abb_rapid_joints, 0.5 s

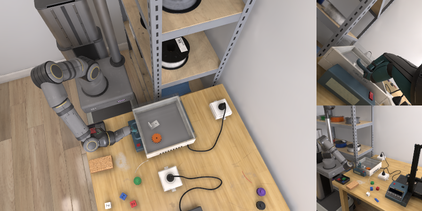R joints 45 35 41 115 50 64 -129, 399 132 838, -7 50 -86, 0 86 51, 0, tips 12 35 104, 17 44 105, 3 43 104. Torso joints 433. Camera 735 154 1821, -40 12 -91, 32 95 -1
MoveAbsJ [44.9,35.1,41.4,114.5,49.8,64.5,-129.2], vmax, fine, tool0;
g_MoveTo 0.0;
Set_thumb [12.1,34.7,103.6];
Set_index [16.9,44.3,105.3];
Set_middle [3.4,43.3,104.4];
Set_torso [433.1];

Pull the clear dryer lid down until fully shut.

MoveAbsJ [44.6,36.2,40.8,114.3,49.2,64.0,-129.8], vmax, fine, tool0;
Set_thumb [12.5,36.3,102.6];
Set_index [16.9,41.3,104.3];
Set_middle [3.4,42.6,104.1];
